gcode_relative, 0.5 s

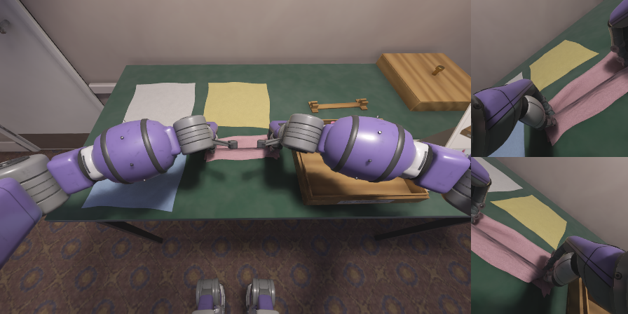R 499 -121 808, 0 0 -100, 100 2 0, 0, tips 15 42 124, 23 54 125, 3 51 125, -13 47 122. L 496 73 807, 0 0 -100, -100 -1 0, 0, tips 15 -39 125, 19 -53 126, 5 -50 126, -13 -47 122. Base. Head 0 58. Camera 156 0 1296, 53 0 -85, 0 -100 0

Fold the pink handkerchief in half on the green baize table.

T1 G91 G1 X3.6 Y0.0 Z-3.4
T2 G91 G1 X4.0 Y0.0 Z-3.4 A0.0 B0.0 C0.0 S0.5
